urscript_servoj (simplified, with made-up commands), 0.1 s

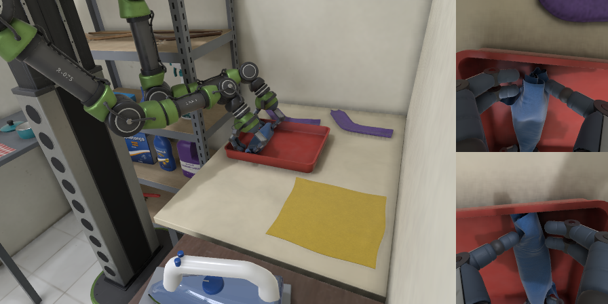R joints -63 26 64 -36 -73 -112, 399 264 3, 0 0 -100, -100 -2 0, 32, tips 0 -25 129, 12 24 130, -12 24 130. L joints 43 -7 107 27 -70 135, 397 452 3, 0 1 -100, 100 1 0, 32, tips 0 25 130, 12 -24 130, -12 -24 130. Torso joints 660. Base. Camera 828 -572 592, -45 72 -53, 88 47 -11
right: servoj([-1.0977, 0.4551, 1.1226, -0.6360, -1.2659, -1.9607])
right: rq_move(190)
right: set_thumb([0.000, -0.025, 0.129])
right: set_index([0.012, 0.024, 0.130])
right: set_middle([-0.012, 0.024, 0.130])
left: servoj([0.7497, -0.1265, 1.8698, 0.4757, -1.2224, 2.3534])
left: rq_move(190)
left: set_thumb([0.000, 0.025, 0.130])
left: set_index([0.012, -0.024, 0.130])
left: set_middle([-0.012, -0.024, 0.130])
set_torso([0.660])
set_base([0.000, 0.000, 0.0000])

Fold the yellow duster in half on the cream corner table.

right: servoj([-1.0980, 0.4489, 1.2200, -0.6210, -1.3395, -2.0156])
right: set_middle([-0.012, 0.025, 0.130])
left: servoj([0.7481, -0.1167, 1.9505, 0.4619, -1.3021, 2.3980])
left: set_middle([-0.012, -0.025, 0.131])
set_base([0.000, 0.000, 0.0002])
